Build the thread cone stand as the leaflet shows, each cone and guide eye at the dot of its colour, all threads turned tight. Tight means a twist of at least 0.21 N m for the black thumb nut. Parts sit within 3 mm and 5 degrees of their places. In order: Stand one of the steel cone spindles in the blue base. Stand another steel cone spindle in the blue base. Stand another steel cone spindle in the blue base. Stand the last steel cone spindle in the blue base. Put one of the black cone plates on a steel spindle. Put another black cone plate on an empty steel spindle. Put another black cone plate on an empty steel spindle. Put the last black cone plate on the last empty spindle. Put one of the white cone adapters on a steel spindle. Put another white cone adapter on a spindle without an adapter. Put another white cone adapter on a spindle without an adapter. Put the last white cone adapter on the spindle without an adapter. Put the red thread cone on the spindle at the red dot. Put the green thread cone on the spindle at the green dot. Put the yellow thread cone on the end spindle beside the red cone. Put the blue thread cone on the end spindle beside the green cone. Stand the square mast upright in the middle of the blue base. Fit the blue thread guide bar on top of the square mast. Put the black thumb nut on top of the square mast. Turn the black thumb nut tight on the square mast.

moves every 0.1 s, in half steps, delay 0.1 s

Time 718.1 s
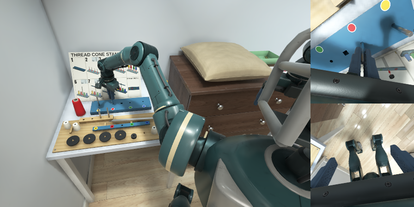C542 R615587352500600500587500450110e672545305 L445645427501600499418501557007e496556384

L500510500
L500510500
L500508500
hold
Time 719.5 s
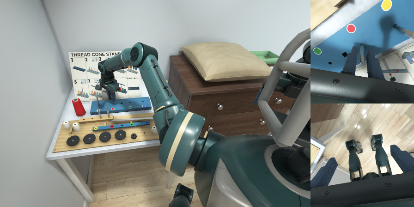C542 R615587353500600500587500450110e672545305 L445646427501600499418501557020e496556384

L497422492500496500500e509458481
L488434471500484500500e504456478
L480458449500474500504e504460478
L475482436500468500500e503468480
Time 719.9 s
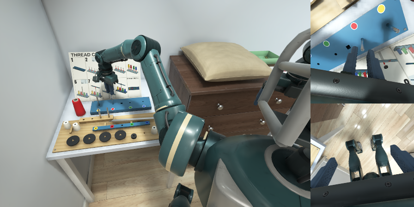C542 R615587352500600500587500450110e672545305 L444632425501600500415501553020e498548381

L477496433500466500500e501474482
L475502432498464500500e497480484
L475502432498466500500
L477502435500468500500
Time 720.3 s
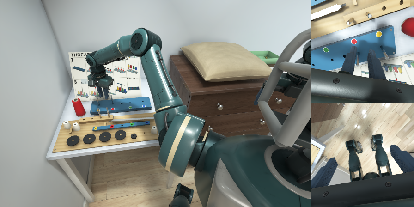C542 R615587352500600500587500450110e672545305 L440630411501600500405501531024e498543377

L480504439500470500500
L485512457500478500500
L490522473500486500500
L495518488
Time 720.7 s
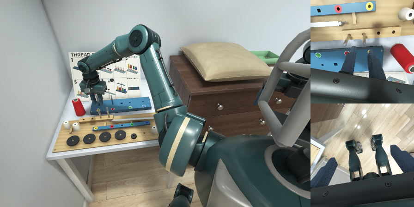C542 R615587352500600500587500450110e672545305 L436631399501600500401501510024e497540374

hold
hold
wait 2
L500500502
hold
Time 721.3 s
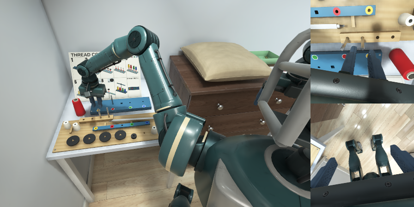C542 R615587352500600500587500450110e672545305 L435634397501600500400501508024e496541375

hold
hold
L500514500
L498530500498500500500
L498544500
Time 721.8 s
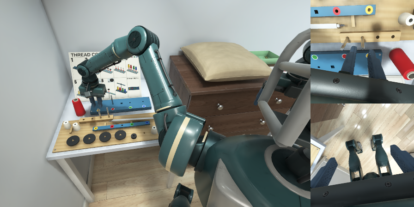C542 R615587352500600500587500450110e672545305 L435635397501600500400501508024e495543375

L498548500
L500544500
L500534500
L500518502
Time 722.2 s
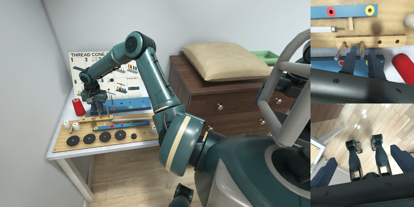C542 R615587352500600500587500450110e672545305 L435645397501600499400501508024e492547377

L500506500
hold
L500500500500500500476
hold
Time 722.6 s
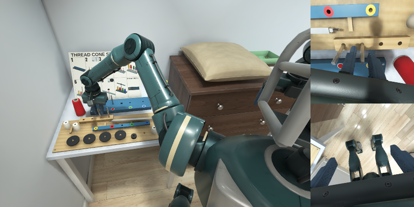C542 R615587352500600500587500450110e672545305 L435646397500600499400501508024e492547377

hold
hold
hold
hold
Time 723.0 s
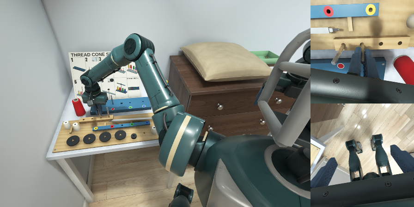C542 R615587352500600500587500450110e672545305 L435646397500600499400501508007e492548377

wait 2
L500480500e501486492
L502460502
L515442513
L530440526
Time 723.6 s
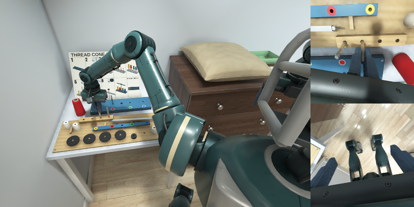C542 R615587352500600500587500450110e672545305 L435641398500600499400501508007e493545376

L550462549
L567490563
L575508571e550508521
L577510573e547510519
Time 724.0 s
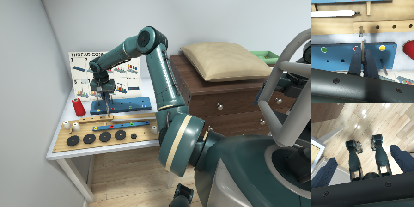C542 R615587352500600500587500450110e672545305 L446635409500600499400500508007e503542379

L577510571e548514521
L577508571e548518521
L573508569e543520519
L567510563e537524517
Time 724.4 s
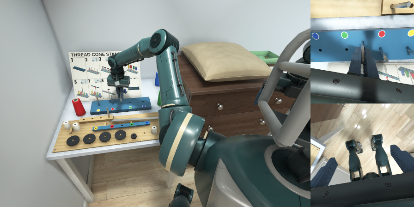C542 R615587352500600500587500450110e672545305 L462637424500600499400500508007e513545383

L547518545e523522514
L528524526
L511518509
hold
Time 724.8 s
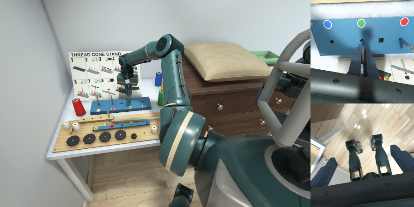C542 R615587353500600500587500450110e672545305 L471641432500600499400500508007e519550386

hold
L498498500
hold
hold
L500504500
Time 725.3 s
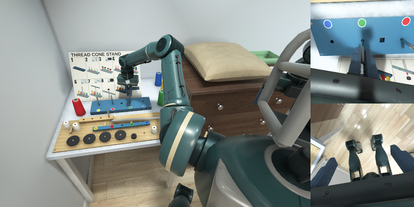C542 R615587352500600500587500450110e672545305 L471641432500600499400500508007e519551387

L500508500
L500510500
L500510500
L500510500
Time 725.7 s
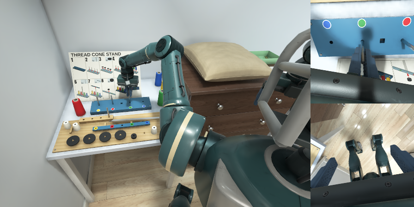C542 R615587353500600500587500450110e672545305 L471642432500600499400500508007e519551387

L500510500
L500510500
L500512500
L500512500
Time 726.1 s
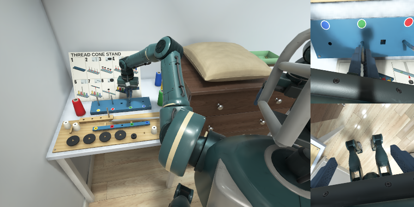C542 R615587352500600500587500450110e672545305 L471644432500600499400500508007e518552388

L500510500
L500508500
L500508500
L500506500
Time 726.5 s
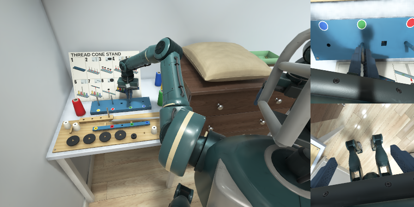C542 R615587352500600500587500450110e672545305 L471647432500600499400500508007e518554388

hold
hold
L500502500500500500513
hold
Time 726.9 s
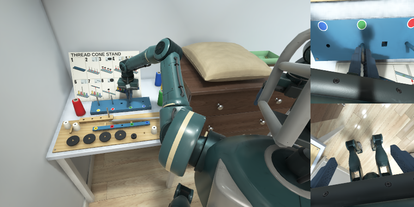C542 R615587352500600500587500450110e672545305 L471647432500600499400500508007e518554388

hold
hold
L500488500
L498466500
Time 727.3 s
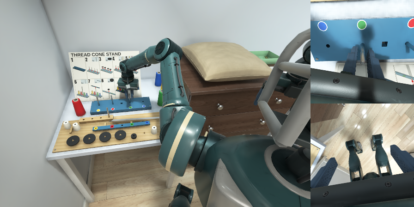C542 R615587352500600500587500450110e672545305 L471648432500600499400500508020e518554388

L496438496
L493414488500502500500e504452476
L476422468500508500500e494446468
L451456437500514500500e476452468
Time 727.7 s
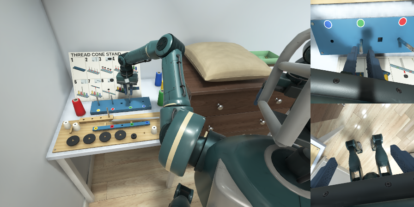C542 R615587353500600500587500450110e672545305 L470636431500600499400500508020e519548385

L434488416500518500504e460460469
L430500411500520500500e452466467
L429502409500522500500e450470467
L432502413500522500500e449476465
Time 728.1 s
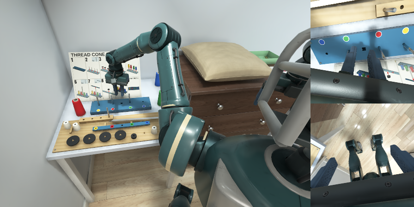C542 R615587352500600500587500450110e672545305 L458630416500600500402500520024e512539378

L443508426500518500500e454484473
L462520451498510500500e465496484
L482520475498506502500
L493512492
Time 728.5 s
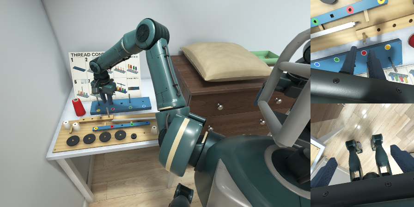C542 R615587352500600500587500450110e672545305 L447632401501600500405501533024e502535373

L498502498500500500500
hold
hold
L500512502
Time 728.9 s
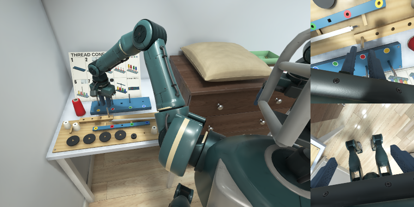C542 R615587352500600500587500450110e672545305 L446634399501600500406501533024e501536372

L500528500
L500544500
L500550500
L500544500
